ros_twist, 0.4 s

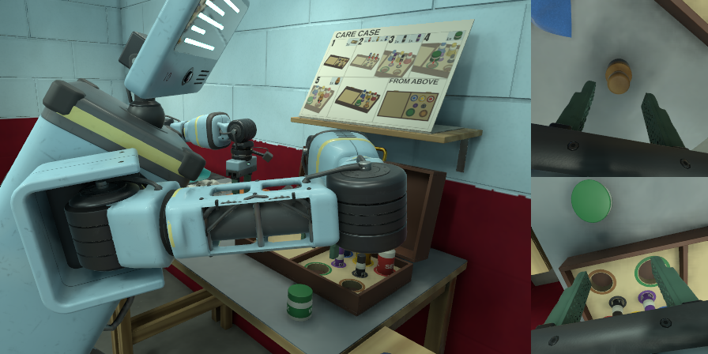R 476 -88 126, 1 1 -100, -38 92 1, 72. L 426 349 112, 1 0 -100, -73 -68 0, 56. Base. Camera 104 -770 477, 33 91 -25, 94 -33 3

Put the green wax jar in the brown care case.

right_twist: {linear: {x: -0.123, y: -0.092, z: -0.046}, angular: {x: 0.00, y: 0.01, z: 0.00}}
right_gripper: {position: 0.079}
left_twist: {linear: {x: 0.000, y: 0.000, z: 0.000}, angular: {x: 0.00, y: 0.00, z: 0.00}}
left_gripper: {position: 0.056}
cmd_vel: {linear: {x: 0.000, y: 0.000}, angular: {z: 0.000}}
